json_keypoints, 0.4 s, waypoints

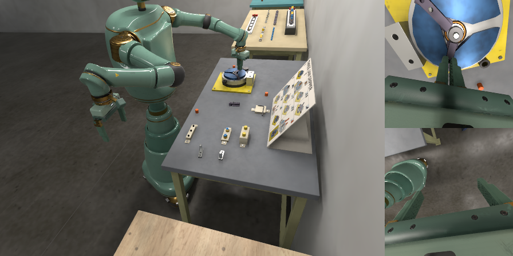R 162 -579 274, 0 0 -100, 0 -100 0, 110. L 471 347 90, 0 0 -100, -87 49 0, 5. Base. Camera 705 -1123 805, -30 71 -63, 94 32 -10
{"right": {"points": [162.4, -579.3, 394.1, 162.3, -514.3, 274.0, 162.3, -644.3, 274.1]}, "left": {"points": [471.0, 347.0, 210.4, 459.8, 353.3, 90.5, 481.5, 341.0, 90.4]}, "base": [0.0, 0.0, 0.000]}

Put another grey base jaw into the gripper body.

{"right": {"points": [162.3, -579.8, 394.2, 162.2, -514.8, 274.2, 162.2, -644.8, 274.2]}, "left": {"points": [471.0, 347.2, 211.0, 455.1, 356.2, 91.0, 486.3, 338.4, 90.9]}, "base": [-0.3, -0.1, 0.001]}
